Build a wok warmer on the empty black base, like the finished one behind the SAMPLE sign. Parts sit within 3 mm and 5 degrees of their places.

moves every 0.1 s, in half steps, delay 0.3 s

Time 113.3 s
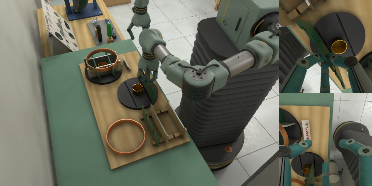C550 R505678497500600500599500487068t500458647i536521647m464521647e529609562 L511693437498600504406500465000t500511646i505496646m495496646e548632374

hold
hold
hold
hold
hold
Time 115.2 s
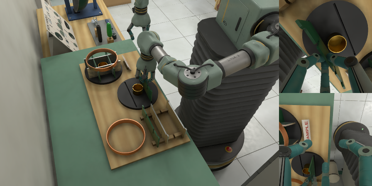C550 R505678496500600500599500487068t500458647i536521647m464521647e528609562 L510699439496600504407498464000t500511646i505496646m495496646e548636376

L509502495
L506504491
L503506492496500499500
L500510498494500499500
L500510502492500499500
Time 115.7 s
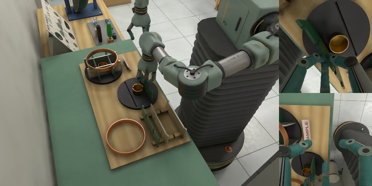C550 R505678496500600500599500487068t500458647i536521647m464521647e528609562 L511700439495600503407497464000t500511646i505496646m495496646e548637376

L499508506492500499500
L501506504494500497500
L502502502
L502498500498500500500
hold
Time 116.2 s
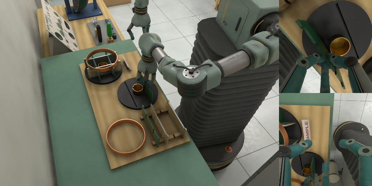C550 R505678496500600500599500487068t500458647i536521647m464521647e528609562 L511703439496600499407496464000t500511646i505496646m495496646e547637378

hold
L502496500t500480488i478514482m522514482
Lt500492496i491506494m509506494
L502494500t500501500i501500500m499500500
L502490498t500502500i502499500m498499500
